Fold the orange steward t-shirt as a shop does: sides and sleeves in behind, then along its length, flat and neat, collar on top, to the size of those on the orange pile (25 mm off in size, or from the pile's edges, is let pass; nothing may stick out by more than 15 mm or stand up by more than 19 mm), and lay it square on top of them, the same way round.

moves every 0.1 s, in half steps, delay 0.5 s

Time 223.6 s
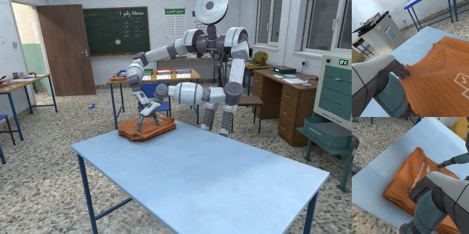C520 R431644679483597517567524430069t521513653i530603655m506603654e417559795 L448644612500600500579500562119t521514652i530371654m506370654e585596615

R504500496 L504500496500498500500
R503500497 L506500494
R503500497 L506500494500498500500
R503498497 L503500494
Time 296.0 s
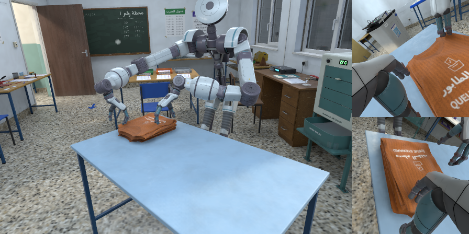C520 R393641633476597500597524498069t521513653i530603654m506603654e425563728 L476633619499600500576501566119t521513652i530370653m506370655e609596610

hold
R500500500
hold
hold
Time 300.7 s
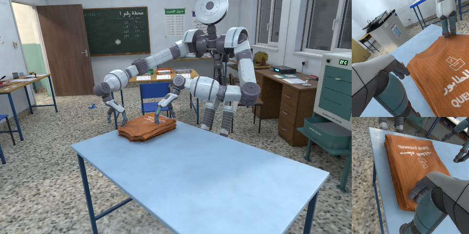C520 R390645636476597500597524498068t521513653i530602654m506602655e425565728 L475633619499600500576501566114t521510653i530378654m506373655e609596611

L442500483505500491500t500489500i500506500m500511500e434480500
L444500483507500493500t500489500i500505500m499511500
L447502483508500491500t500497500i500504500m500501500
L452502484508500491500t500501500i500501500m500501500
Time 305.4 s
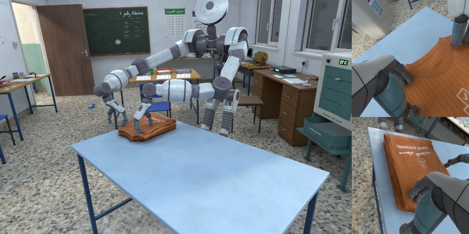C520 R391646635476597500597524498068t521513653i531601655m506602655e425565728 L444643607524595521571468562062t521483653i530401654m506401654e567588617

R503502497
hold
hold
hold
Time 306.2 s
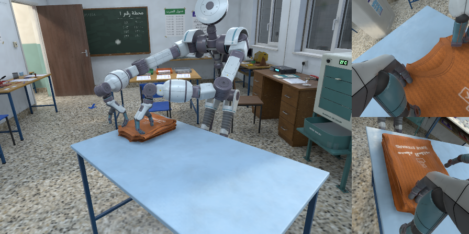C520 R392645634476597500597524498068t521513653i530602655m506603654e426565727 L445643606524595521571468562062t521483653i530401654m506401654e568588616

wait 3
L501504501
L501508501
Ri499502500m499500500 L503510500
L501510499m499500500
hold
Ri500502500
hold
Li500499501
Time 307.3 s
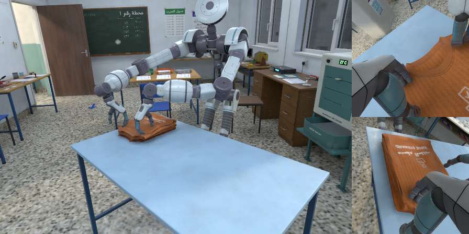C520 R392645634476597500597524498069t521513653i530602655m506603654e426565727 L446644606524595521571468562062t521483653i530401654m506401654e568588617

Rm501500501
Lm500499501
Ri501502500 L500506500
Rm500501500 L499506501i500499500
L497506503
Ri500501500 L496504504
L494504506
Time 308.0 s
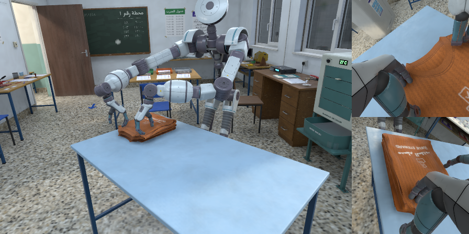C520 R392645634476597500597524498068t521513653i529603655m506602655e426565727 L446644606523595521572469562062t521483653i530401655m506401654e568588617

L493506507i501498500
L493504507
L492504509
L490504507m501498500
L490504507i500498500
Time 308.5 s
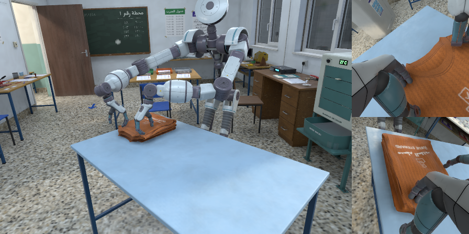C520 R392645634476597500597524498068t521513653i530603654m506602655e426565727 L445644606523595521571469563062t521483653i529402655m505401655e567588617

L492504509
L492504509
Rm499501499 L492504509
L493506507
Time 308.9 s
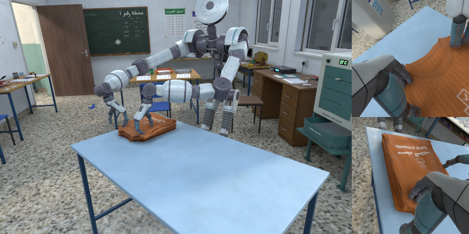C520 R392645634476597500597524498069t521513653i530603654m506602655e426565727 L444644608523595521571469563062t521483653i530401655m506401655e566588618

L492504506
Rm500501500 L492504506i501498500
L493504507m500498501
L494506506i501498499
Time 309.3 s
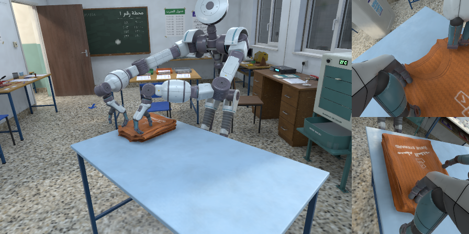C520 R392645634476597500597524498069t521513653i530603654m506602655e426565727 L443644609524595521571468563062t521483653i529401655m506401654e565588618

Rm500501501
Li501499500
Ri499500501m501500501 L497504503m500497501
hold
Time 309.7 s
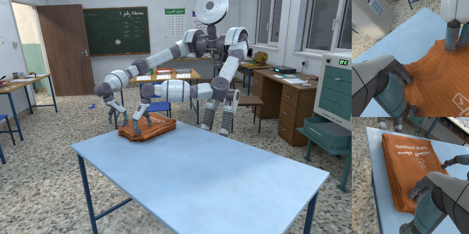C520 R392645634476597500597524498069t521513653i530603654m505603654e426565727 L441644610524595521571468563062t521483653i530400655m506401654e564588619

hold
Ri500501500 Li499500500
R499502499
Ri500501499
Li500501501m501497501
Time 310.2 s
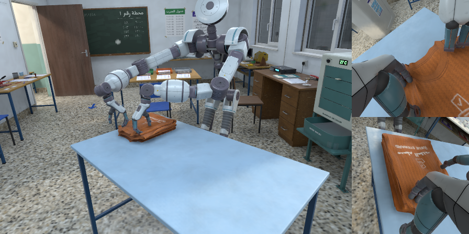C520 R392645634476597500597524498068t521513653i529602655m506603655e426565727 L441644610524595521571469563063t521483653i531400654m506401654e563588619

hold
Ri500501500m499500500
L500502500500500500500
L499502501
L499502501i501500499m500496500
L499496501503502500500
L499488501m500497500
L499480501
Rm500500499 L499476499500500500500i499500500
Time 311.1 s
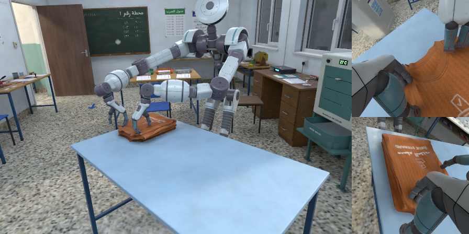C520 R392645634476597500597524498069t521513653i530602654m505602655e426565727 L441644610523595520571469563062t521483653i530401655m506401655e563588619

L500478497m500502500
L503480497
Rm501501500 L507482493
L511482486m500501500
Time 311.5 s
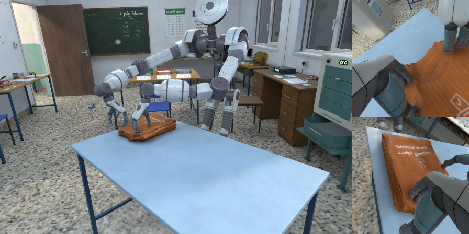C520 R392645634476597500597524498069t521513653i530603655m505602655e426565727 L441642610523595521572469562064t521483653i531401654m506398655e563588619

L515486478
Rm500500501 L518490478
L518496478
L518502478
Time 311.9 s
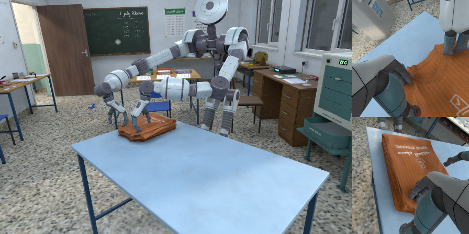C520 R392645634476597500597524498069t521513653i530603655m506603654e426565727 L441637610523595521572469562063t521483653i530401654m506400655e564586618

L519506477
L519508477
L518512478
L515514481
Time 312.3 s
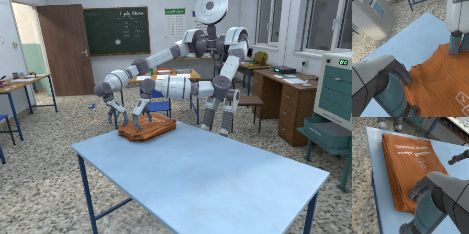C520 R392645634476597500597524498069t521513653i530603655m506603654e426565727 L444635606523595521572469562063t521483653i530401654m506400655e567586616

L511516486
Ri501500500m499500500 L507516490e508500497
L504520496e506502497
L504522496e504504501
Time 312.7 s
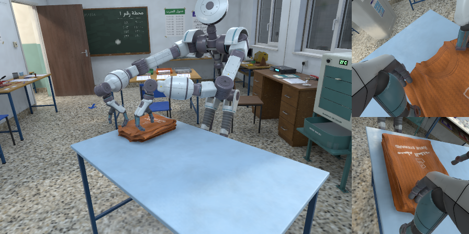C520 R392645634476597500597524498069t521513653i530603655m506603655e426565727 L448636601523595521572469562063t521483653i530401654m506400655e570586614

L501526499e501508504
L500522497
Ri499500500 L500516500
L500510500
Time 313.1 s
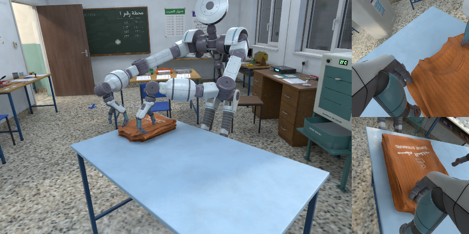C520 R392645634476597500597524498069t521513653i530602655m506603655e426565727 L450639599523595521572469562063t521483653i530401654m506400655e572586614

Rm501500500
hold
hold
hold
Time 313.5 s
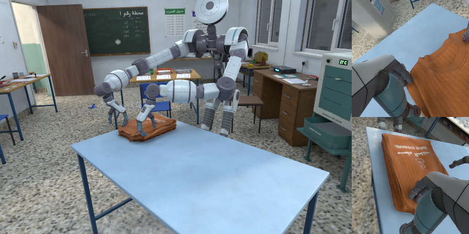C520 R392646634476597500597524498068t521513653i530602654m505602655e426565727 L450644598524595521571468562063t521483653i530401654m506400655e572588614

hold
Ri500500501
hold
hold
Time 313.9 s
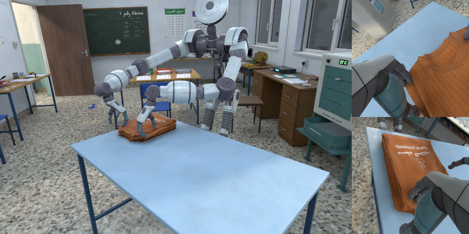C520 R392645634476597500597524498068t521513653i530602655m506602655e426565727 L450644598523595521572469562063t521483653i530401654m506400655e572588614

hold
L500502500
Ri500501499
Rm499500500
L500502500
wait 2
Li501500501
L500502500
hold
L499502501
Rm501501499 L497502503
L496502504
Rm501501500 L494502506
hold
L496500504
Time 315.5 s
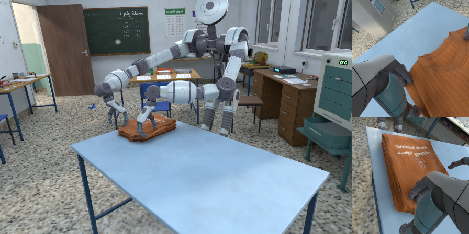C520 R392645634476597500597524498068t521513653i530602654m505602654e426565727 L450645598523595521572469563062t521483653i530401655m506400655e572588615

Ri499500500 L494500503i500499499
L493502504
Rm499500501 L494502503
Ri500501501 L496500504i500498500
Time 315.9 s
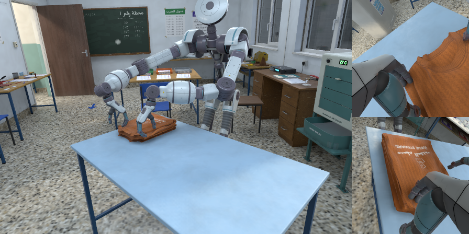C520 R392645634476597500597524498069t521513653i530602654m506603654e426565727 L449645599523595521572469563062t521483653i530402655m506400655e572588615

L496500504
L496502504
L497502503
L497502503
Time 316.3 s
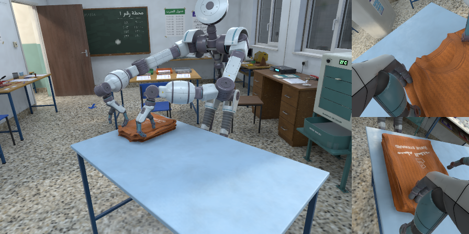C520 R392645634476597500597524498069t521513653i529602654m506603654e426565727 L448645600523595521572469562062t521483653i530402654m506400655e571588615

hold
Ri500500499 Li500499501m500501500
Rm500500499
hold
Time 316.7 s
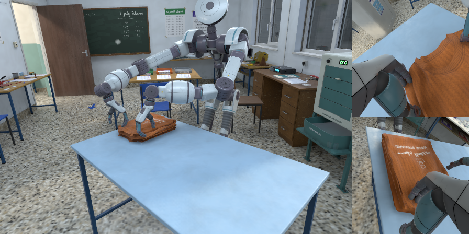C520 R392645634476597500597524498069t521513653i529602655m505603655e426565727 L448645601523595521571469563063t521483653i530401654m506400655e570588616

hold
Rm501500500 Li500499500
Lm499500500
Ri501501500
hold
Rm500500501
Li501499500m501500500
L497500500
Rm499500500 L496500501
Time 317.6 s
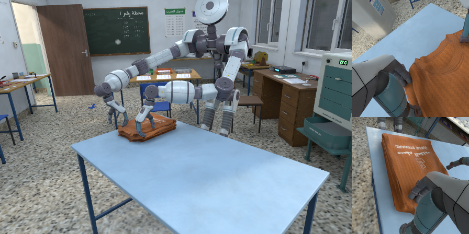C520 R392645634476597500597524498068t521513653i530602654m506602655e426565727 L448645601523595521572469563062t521483653i529401655m505401655e570588616

Ri499501501 L496502504
L496502504i501499499
L496500504m500499500
L494500503
L494502503
Li500500501
Rm500501500 L497500503i499500501
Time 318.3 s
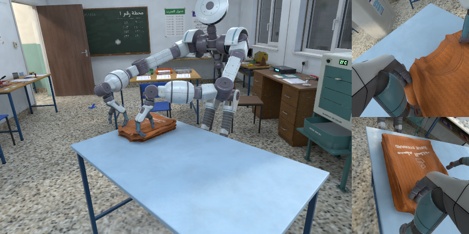C520 R392645634476597500597524498069t521513653i530602655m506602655e426565727 L447645601523595521571469563062t521483653i530401655m506401655e569588616

Ri500500499 L497500503
L496502504
L496502504
Rm501500500 L494502503
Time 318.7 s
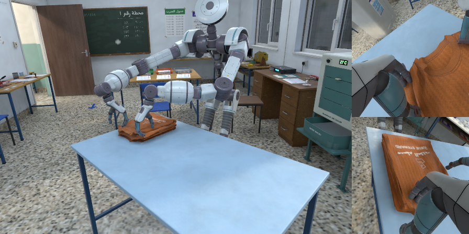C520 R392645634476597500597524498068t521513653i530602655m505602655e426565727 L446645602523595521572469562062t521483653i531400654m506401655e568588617

Ri500501500 L494500503m499500500
L496502504
L496502504
L496502504
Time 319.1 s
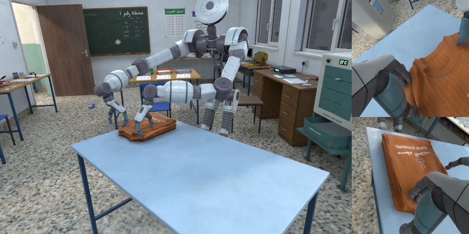C520 R392645634476597500597524498069t521513653i530602654m505603655e426565727 L446645603523595521572469562062t521483653i530401655m506401655e568588617

Lm501500500
hold
Rm499500500
Ri500500501
